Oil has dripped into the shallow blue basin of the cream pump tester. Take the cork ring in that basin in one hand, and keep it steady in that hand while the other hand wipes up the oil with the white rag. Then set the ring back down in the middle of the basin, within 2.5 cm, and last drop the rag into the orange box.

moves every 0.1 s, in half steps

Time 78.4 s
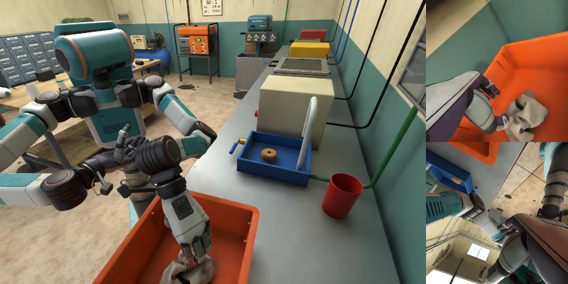C534 R443581373547443567509579560092t514494622i521601620m504601623r487602619l472599600e337590343 L483614306495600497440500580047t515484622i521421623m504421623r487421619l472419607e487602400

L507474514t500509500i500491500m500491500r500491500l500492498
L509456521t500510500i500490500m500490500r500490500l500491497
L509440527
L510428532
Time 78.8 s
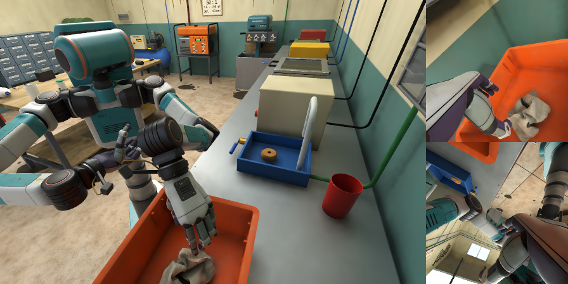C534 R443581374547443567509579561092t514494622i521601620m504601623r487602619l472599600e337590343 L485604311496600497440500580068t515494622i521410623m504411623r487410619l472410604e489598401

L513420535
L514422533
L513430530
L508448523e513468506
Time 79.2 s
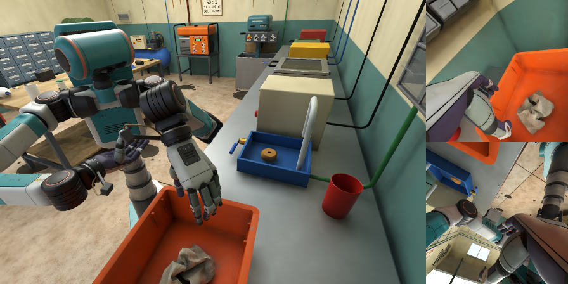C534 R443581373547443567509579561092t514494622i521601620m504601623r487602619l472599600e337590343 L487588317495600497440500580069t515494622i521410623m504410623r487410619l472409604e492591402

L504464518
L504480509
L503494503
L502498501
